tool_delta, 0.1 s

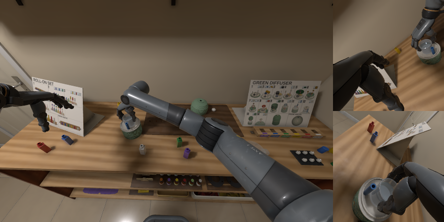R -221 479 450, 3 100 -2, -96 3 29, 54, tips 17 10 124, 27 81 125, 6 81 125, -14 43 57. L -417 312 306, -1 100 -1, -3 -1 -100, 96, tips 17 13 122, 29 -106 123, 6 -107 125, -18 -107 121. Base. Head 2 43. Camera 604, 0 68 73, 100 0 0

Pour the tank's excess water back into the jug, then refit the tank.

R500498501498500500485t502525496i501488499m499487497r500500500 L500500500 B500500500
